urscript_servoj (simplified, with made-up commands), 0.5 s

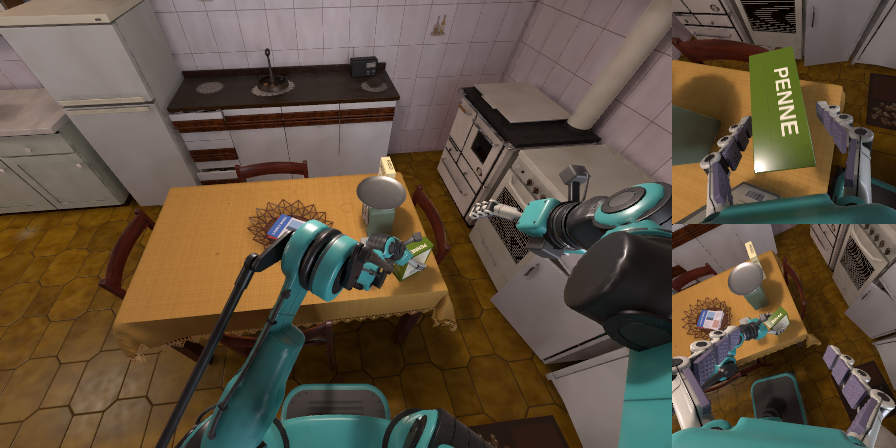R joints 37 -30 84 24 60 166, 386 -334 510, 61 -2 -79, -40 -87 -28, 116. L joints -34 54 149 21 53 147, 581 -278 111, 34 -58 -74, -86 -51 0, 91. Torso joints 148. Camera 50 -2 930, 64 0 -77, 0 -100 0
right: servoj([0.6492, -0.5218, 1.4661, 0.4199, 1.0520, 2.8936])
right: rq_move(0)
left: servoj([-0.5881, 0.9414, 2.5986, 0.3744, 0.9197, 2.5641])
left: rq_move(56)
set_torso([0.148])

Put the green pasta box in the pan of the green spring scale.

left: servoj([-0.5887, 0.9403, 2.5955, 0.3717, 0.9237, 2.5668])
left: rq_move(138)
